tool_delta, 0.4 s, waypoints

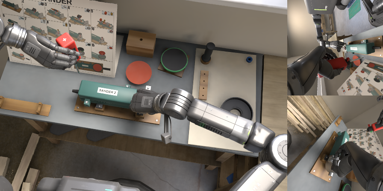R 4 1045 357, 4 97 25, -99 -1 16, 0, tips 17 35 107, 19 54 109, 7 44 68, -10 40 61, -21 39 56. L -229 860 467, 58 69 45, -60 -2 80, 35, tips 16 -22 124, 22 -72 126, 4 -72 125, -12 -71 121, -27 -88 110. Base. Camera 1143, 0 93 36, 100 0 0

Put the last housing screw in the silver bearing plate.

R501500501501499501500t501504498i500497498m500500500r500500500l500500500 L499500500499500500485t501458482i499524493m500513496r500506498l500500500 B500500500
